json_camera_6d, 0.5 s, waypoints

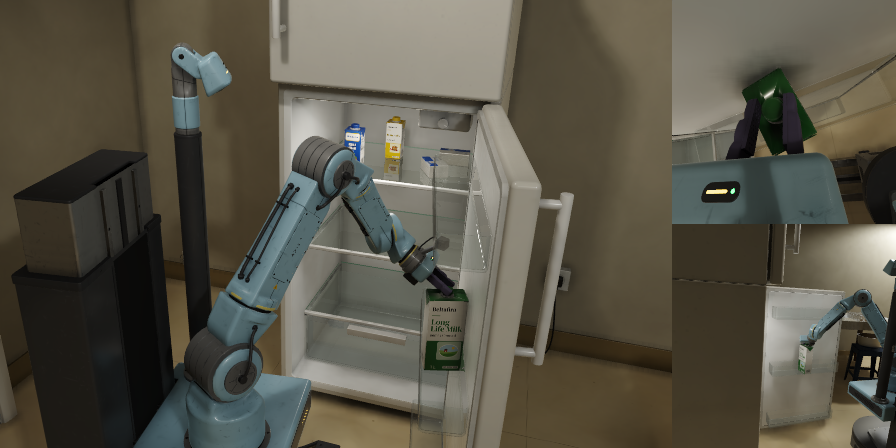R 254 150 1435, 75 67 -2, -34 36 -87, 26. Base. Camera 1401, 3 -92 -39
{"arm": {"position": [0.254, 0.150, 1.435], "rotation": [0.571, -0.656, -0.493, -0.342, 0.356, -0.870], "gripper": 0.026}, "base": [0.000, 0.000, 0.000]}

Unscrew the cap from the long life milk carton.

{"arm": {"position": [0.262, 0.152, 1.433], "rotation": [0.581, -0.798, -0.160, 0.272, 0.375, -0.886], "gripper": 0.000}, "base": [0.000, 0.000, 0.000]}
